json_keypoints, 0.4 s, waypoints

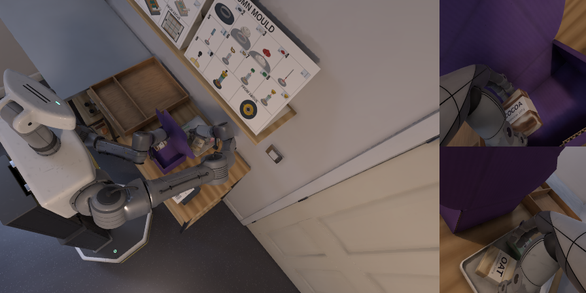R 636 -78 73, 0 0 -100, -41 91 0, 69, tips 12 8 134, 26 94 136, 6 94 135, -11 43 72. L 447 32 95, 0 21 -98, -100 0 0, 65, tips 12 -10 134, 26 -91 135, 7 -91 136, -11 -47 60. Base. Camera 127 -466 1400, 39 20 -90, 75 -63 19
{"right": {"points": [636.0, -78.0, 193.5, 654.4, -118.6, 73.4, 617.6, -37.0, 73.5], "thumb": [11.6, 8.2, 134.0], "index": [25.7, 93.9, 135.6], "middle": [6.5, 93.9, 135.3], "ring": [-10.7, 43.4, 71.7]}, "left": {"points": [446.6, 6.3, 212.2, 404.2, 31.8, 94.9, 489.1, 31.7, 94.9], "thumb": [12.0, -10.2, 134.0], "index": [26.4, -91.2, 135.4], "middle": [7.1, -91.3, 135.5], "ring": [-10.7, -46.8, 60.3]}, "base": [0.0, 0.0, 0.000]}

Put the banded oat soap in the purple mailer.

{"right": {"points": [635.3, -77.1, 166.6, 654.1, -118.2, 46.7, 617.1, -36.2, 46.6], "thumb": [11.2, 7.9, 133.9], "index": [25.7, 94.0, 135.6], "middle": [6.5, 94.1, 135.3], "ring": [-10.7, 44.1, 71.2]}, "left": {"points": [446.7, 7.0, 160.8, 411.7, 32.3, 43.4, 482.2, 32.2, 43.5], "thumb": [13.0, -28.7, 131.9], "index": [25.6, -82.3, 135.1], "middle": [6.4, -81.8, 134.3], "ring": [-10.7, -46.1, 60.7]}, "base": [-0.1, 0.0, 0.000]}
